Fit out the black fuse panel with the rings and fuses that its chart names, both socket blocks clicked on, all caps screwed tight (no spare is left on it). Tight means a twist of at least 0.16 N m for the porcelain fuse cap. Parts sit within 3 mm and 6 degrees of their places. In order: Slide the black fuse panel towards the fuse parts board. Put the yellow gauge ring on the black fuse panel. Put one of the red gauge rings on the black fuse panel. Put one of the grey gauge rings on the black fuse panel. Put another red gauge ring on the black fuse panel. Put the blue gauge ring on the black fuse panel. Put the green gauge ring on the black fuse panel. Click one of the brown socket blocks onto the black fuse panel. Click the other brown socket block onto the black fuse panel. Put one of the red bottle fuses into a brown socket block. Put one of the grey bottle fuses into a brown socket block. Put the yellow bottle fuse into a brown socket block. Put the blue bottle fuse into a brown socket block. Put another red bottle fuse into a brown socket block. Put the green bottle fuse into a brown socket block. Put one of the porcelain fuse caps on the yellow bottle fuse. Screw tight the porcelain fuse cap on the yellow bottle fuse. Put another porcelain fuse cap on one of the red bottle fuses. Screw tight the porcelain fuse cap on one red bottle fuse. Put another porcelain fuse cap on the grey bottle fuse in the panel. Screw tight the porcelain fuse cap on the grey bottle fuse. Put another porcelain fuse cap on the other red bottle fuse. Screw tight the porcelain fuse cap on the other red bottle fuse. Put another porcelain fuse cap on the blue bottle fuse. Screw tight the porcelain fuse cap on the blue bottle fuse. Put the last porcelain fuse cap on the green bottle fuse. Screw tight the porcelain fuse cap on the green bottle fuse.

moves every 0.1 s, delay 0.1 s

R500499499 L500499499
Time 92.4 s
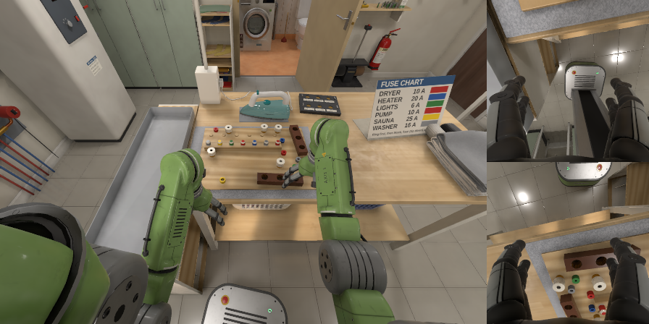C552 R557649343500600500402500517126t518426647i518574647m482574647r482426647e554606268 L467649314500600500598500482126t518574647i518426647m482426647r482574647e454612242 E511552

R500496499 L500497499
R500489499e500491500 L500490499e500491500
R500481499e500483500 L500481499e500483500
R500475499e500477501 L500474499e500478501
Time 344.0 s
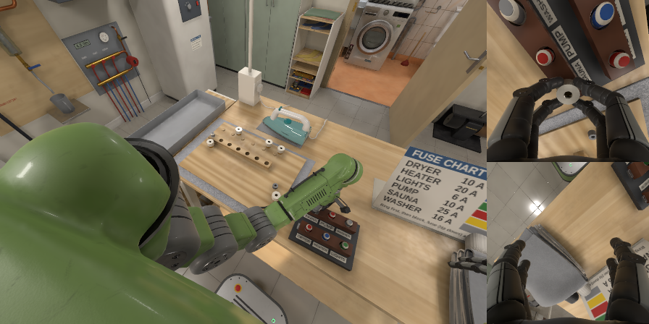C553 R649639257500600501469499595126t518426647i518574647m482574647r482426647e583601227 L573675330500600500407500463013t519515645i518486645m482487645r482514645e508632292 E537553

L498498500500558500500
L498498500500557500500
L498498500500558500500
L498499500500558500500
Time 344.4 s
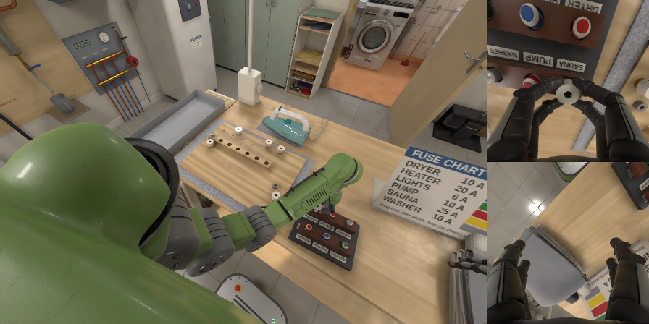C553 R649639257500600500469499595126t518426647i518574647m482574647r482426647e582601227 L573675330500600500410500543012t519514645i518486645m482487645r482513645e508631292 E537553

L498499500500558499500
L498498500500558499500
L498498500500558500500
L498498500500558500500
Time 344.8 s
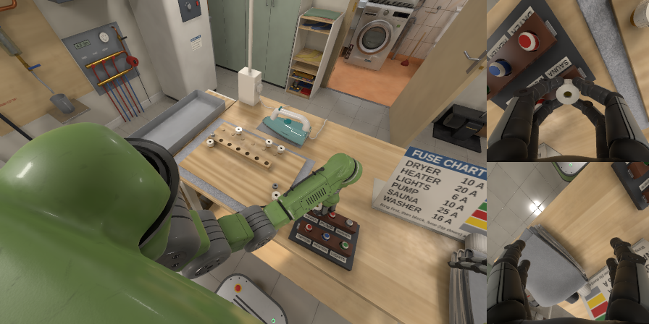C553 R649639257500600501469499595126t518426647i518574647m482574647r482426647e582601227 L573675330500600500461500592012t519514645i518486645m482487645r482513645e507629292 E537553

L498499500500557500500
L498499500500558499500
L498498500501558499500
L498498500500558500500
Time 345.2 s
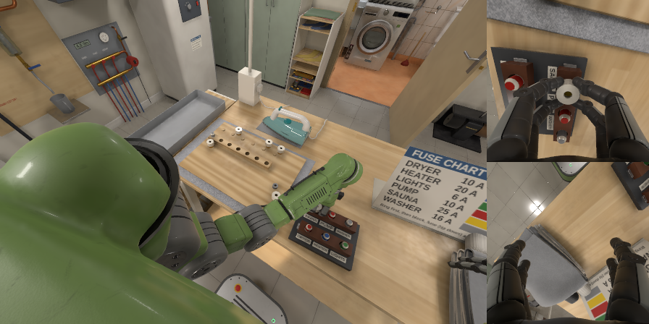C553 R649639257500600501469499595126t518426647i518574647m482574647r482426647e583601227 L573675330500600499550501587011t519514645i518486645m482487645r482513645e507628292 E537553

L498499500500558500500
L498499501500558499500
L498498500500557499500
L498498500500558500500
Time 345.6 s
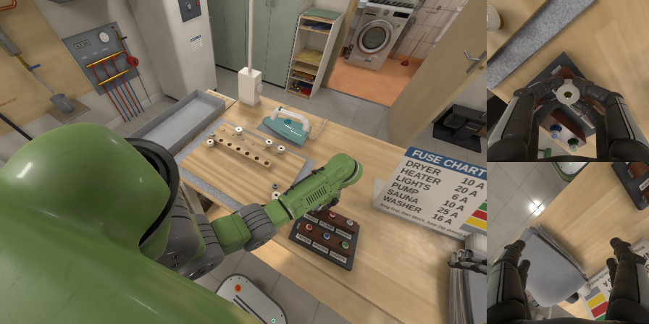C553 R649639257500600501469499595126t518426647i518574647m482574647r482426647e583601227 L573675330500600500597500523011t519514645i518487645m482487645r482513645e507626292 E537553

L499499500500558500500
L499498500500558499500
L499498500500558499500
L499499500500558499500
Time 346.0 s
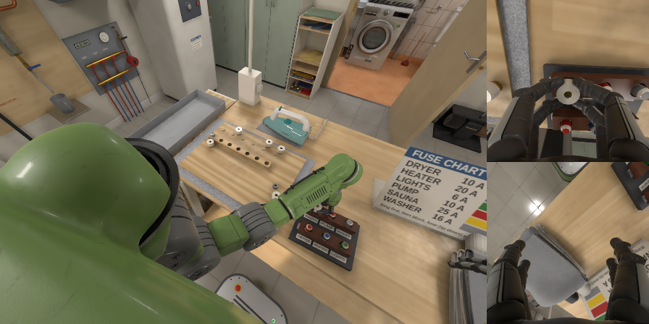C553 R650639257500600500469499595126t518426647i518574647m482574647r482426647e583601227 L573675330500600500583500445011t519514646i518487645m482487645r482513645e507623292 E537553

L499499500500558500500
L499498500500554500500e501496501
L499498500500535500500
L499498500500514500500
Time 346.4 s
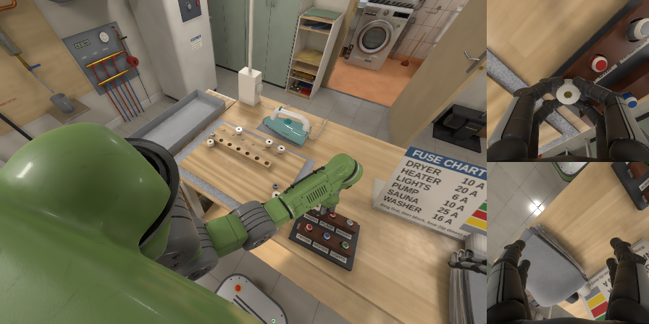C553 R650639257500600500469499595126t518426647i518574647m482574647r482426647e583601227 L573675330500600500521500402011t519514646i518487645m482487645r482513645e506621291 E537553

Lt499492496i500513494m500512495r500488495
Lt499494498i500510496m500509497r500491497
Lt499494497i500511495m500510496r500491496
Lt500497498i500506497m500505497r500495497
Lt500504500i500496500m500496500r500504500
Lt500509501i500490501m500490501r500509501
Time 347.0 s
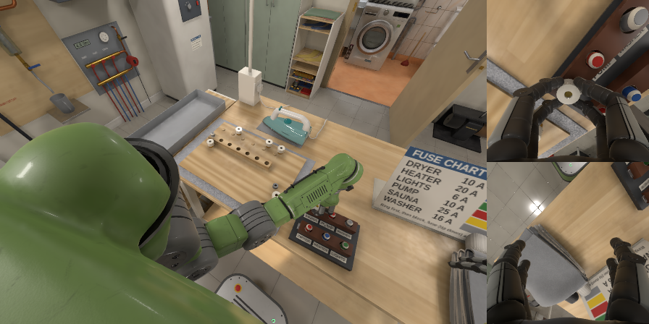C553 R650639257500600500469499595126t518426647i518574647m482574647r482426647e583601227 L573675330500600500516500401014t519516645i518486645m482486645r482515645e506621291 E537553

L499497499t499509501i500489501m500489501r500510501
L498498499m500491501r500509501
L498500500500497500500i500496501m500496501r500504501
L498500500500479500500t500500501i500499500m500499500
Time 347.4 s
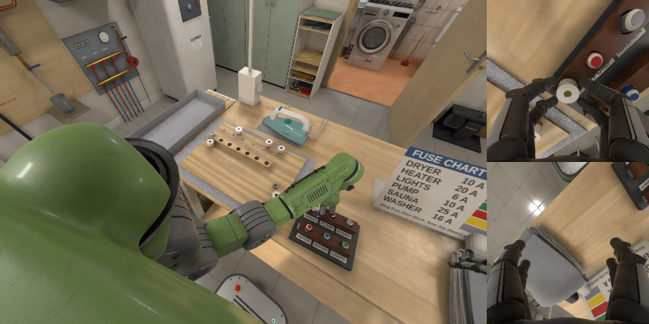C553 R650639257500600501469499595126t518426647i518574647m482574647r482426647e583601227 L573674330500600500517500401034t518525646i518476646m482475646r482525646e506620292 E537553

L498500500500460500500t500499500m500501500r500499500
L498500500500449500500m500501500
L498500499500447500500
L499499499500447500500
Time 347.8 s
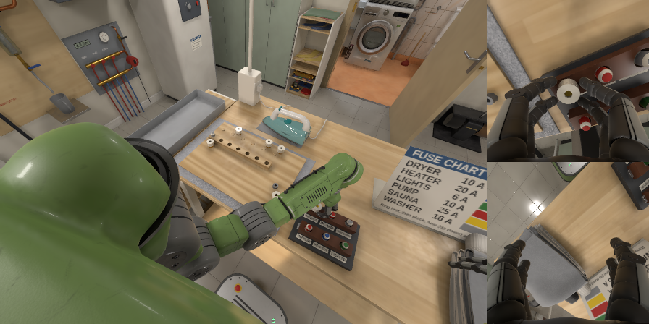C553 R650639257500600501469499595126t518426647i518574647m482574647r482426647e583601227 L573675330500600500566500425033t518524647i518475646m482475646r482525647e507622292 E537553

L499499499500446500500
L499499500500446500500
L498499500500447500500
L498499500500447500500
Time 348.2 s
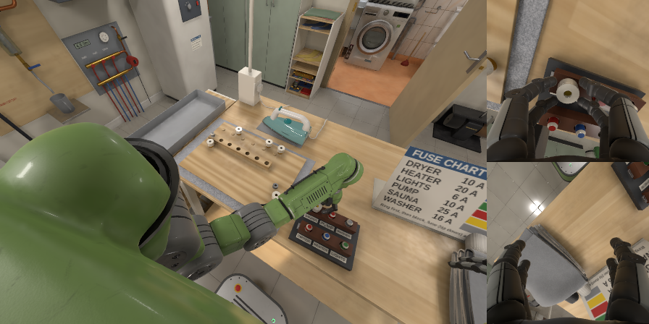C553 R650639257500600501469499595126t518426647i518574647m482574647r482426647e583601227 L573674330500600500600500492033t518524646i518475646m482475647r482525647e507624292 E537553

L498500500500446500500
L499500500500446500500
L499499500500447500500
L499499499500447500500
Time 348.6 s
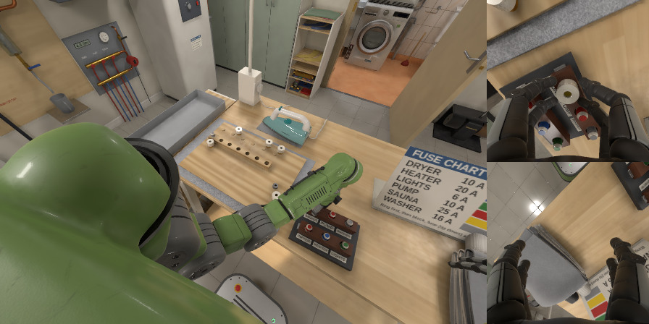C553 R650639257500600501469499595126t518426647i518574647m482574647r482426647e583601227 L573674330500600500578500563033t518524646i518475646m482475647r482525647e507627292 E537553

L499499500500447500500
L499499500500447500500
L498500500500450501500
L498499500500467500500
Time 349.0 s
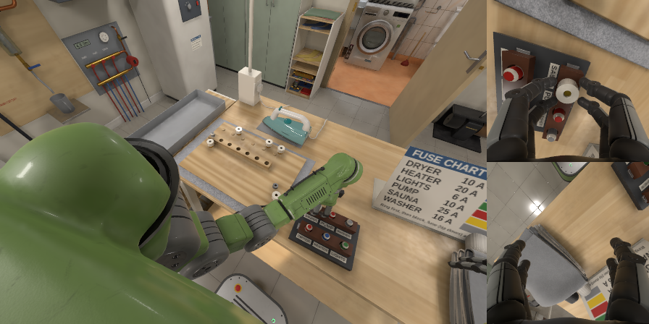C553 R650639257500600501469499595126t518426647i518574647m482574647r482426647e583601227 L573674330500600500523500597033t518524646i518475646m482475647r482525647e507628292 E537553

L499499500500487500500
hold
L498500499
Lt500498500i500502500m500503500r500497500
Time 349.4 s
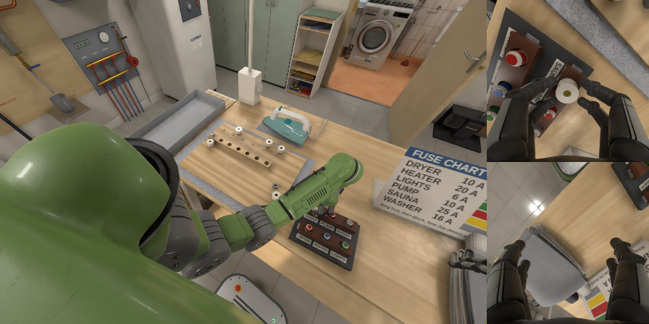C553 R650639257500600501469499595126t518426647i518574647m482574647r482426647e583601227 L573674330500600500494500600033t518524646i518475646m482475647r482525647e508629292 E537553

Lt500492500i500508500m500508500r500492500
L499500499t500495500i500510500m500505500r500495500
Lt500495500i500504500m500505500r500495500
Lt500496500i500504500m500505500r500495500
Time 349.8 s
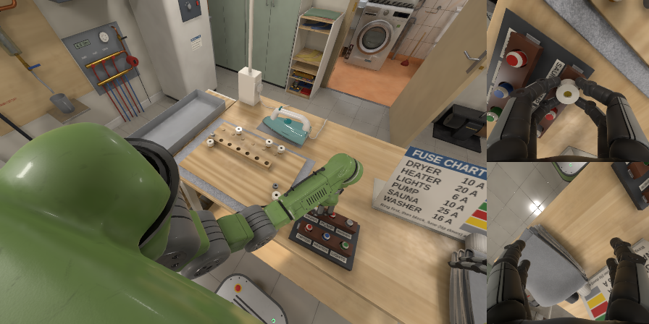C553 R650639257500600501469499595126t518426647i518574647m482574647r482426647e583601227 L573675330500600500494500600020t518518646i518483646m482481647r482519647e508629292 E537553

Lt500495499i500505498m500507498r500493498
Lt500490496i500515494m500515494r500485494
Lt500489495i500516493m500516493r500484493
L498499500500503500500i500513495m500514494r500486494
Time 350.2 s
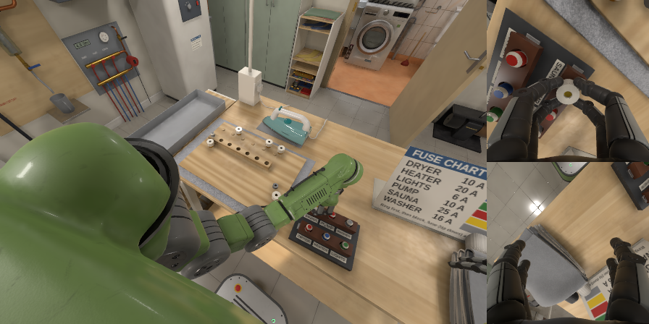C553 R650639257500600500469499595126t518426647i518574647m482574647r482426647e583601227 L573675329500600500495500600013t518515646i518486645m482485646r482514646e508629292 E537553

L498498500500520500500
L498498500500540499500i500513495m500514494
L498499500500551499500t500489495i500515493m500516493r500485493
L498499500500553500500t500488495i500517492m500518492r500482492
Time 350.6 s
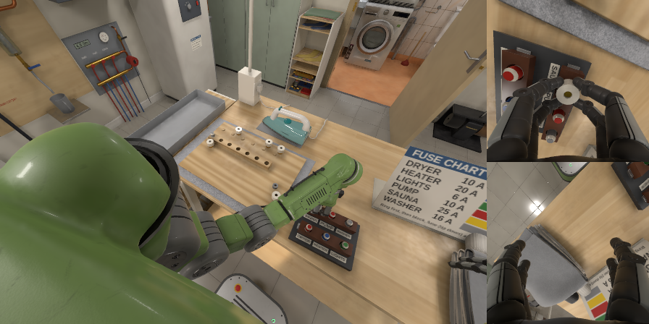C553 R649639257500600500469499595126t518426647i518574647m482574647r482426647e583601227 L573675329500600500531500595012t519514646i518486645m482486645r482514645e507628292 E537553

L498498500500553500500t500487494i500519491m500520491r500481491
L499498500500553499500t500486494i500520491r500480491
L499498500500553499500
L498498500500553500500t499487494
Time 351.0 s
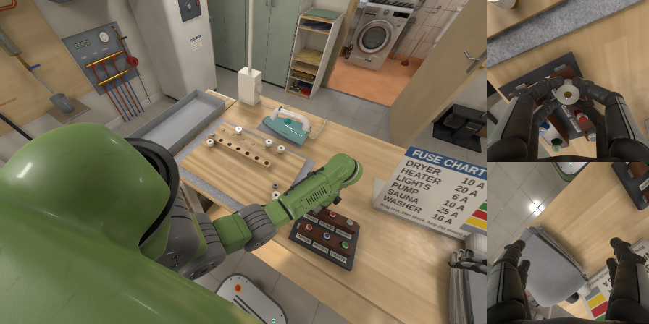C553 R649639257500600500469499595126t518426647i518574647m482574647r482426647e583601227 L573675330500600500587500548011t519513645i518487645m482487645r482514645e507627292 E537553

L499498500500553500500i500519492
L499498500500552499500
L498498500500552499500t499488495i500518492m500518492r500482492
L498498500500552499500
